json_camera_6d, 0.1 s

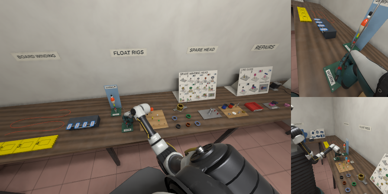R -149 212 761, -25 88 40, -77 -43 48, 2, tips 17 34 106, 19 57 107, 6 44 66, -10 42 59, -22 41 54. Base. Head -34 40. Camera 708, 1 -75 -66
{"arm": {"position": [-0.149, 0.212, 0.761], "rotation": [-0.591, 0.187, -0.785, -0.768, -0.427, 0.477], "gripper": 0.002, "thumb": [0.017, 0.034, 0.106], "index": [0.019, 0.057, 0.107], "middle": [0.006, 0.044, 0.066], "ring": [-0.010, 0.042, 0.059], "little": [-0.022, 0.041, 0.054]}, "base": [0.000, 0.000, 0.000], "head": [-0.593, 0.703]}

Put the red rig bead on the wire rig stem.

{"arm": {"position": [-0.149, 0.212, 0.761], "rotation": [-0.592, 0.188, -0.784, -0.768, -0.427, 0.477], "gripper": 0.001, "thumb": [0.017, 0.034, 0.106], "index": [0.019, 0.057, 0.107], "middle": [0.006, 0.044, 0.066], "ring": [-0.010, 0.042, 0.059], "little": [-0.021, 0.041, 0.054]}, "base": [0.000, 0.000, 0.000], "head": [-0.592, 0.702]}
